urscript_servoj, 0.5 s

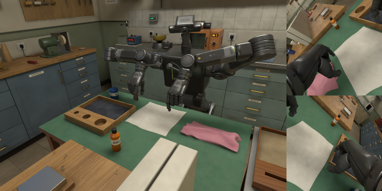R joints 120 44 -88 128 -106 87 -100, 447 -114 102, -1 0 -100, 100 8 -1, 38, tips 15 10 124, 15 83 125, 6 43 74, -10 40 66, -21 39 60. L joints -35 142 63 127 82 -65 83, 451 103 102, -1 0 -100, -99 12 1, 38, tips 15 -10 124, 15 -83 125, 7 -44 74, -10 -41 66, -22 -39 60. Torso joints 171. Base. Camera 1175 433 556, -73 -52 -45, -56 83 -5
servoj([2.0875, 0.7661, -1.5362, 2.2274, -1.8426, 1.5144, -1.7490]) # right
rq_move(153) # right
set_thumb([0.015, 0.010, 0.124]) # right
set_index([0.015, 0.083, 0.125]) # right
set_middle([0.006, 0.043, 0.074]) # right
set_ring([-0.010, 0.040, 0.066]) # right
set_little([-0.021, 0.039, 0.060]) # right
servoj([-0.6096, 2.4796, 1.0987, 2.2093, 1.4290, -1.1272, 1.4491]) # left
rq_move(154) # left
set_thumb([0.015, -0.010, 0.124]) # left
set_index([0.015, -0.083, 0.125]) # left
set_middle([0.007, -0.044, 0.074]) # left
set_ring([-0.010, -0.041, 0.066]) # left
set_little([-0.022, -0.039, 0.060]) # left
set_torso([0.171])
set_base([0.000, 0.000, 0.0000])

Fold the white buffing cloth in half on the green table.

servoj([2.0281, 0.7696, -1.5793, 2.2591, -1.9298, 1.4856, -1.7107]) # right
rq_move(154) # right
set_little([-0.021, 0.039, 0.059]) # right
servoj([-0.7041, 2.4727, 1.0995, 2.2418, 1.3125, -1.1355, 1.5145]) # left
set_thumb([0.015, -0.011, 0.124]) # left
set_index([0.016, -0.083, 0.125]) # left
set_little([-0.021, -0.039, 0.060]) # left
set_base([0.000, 0.000, -0.0001])
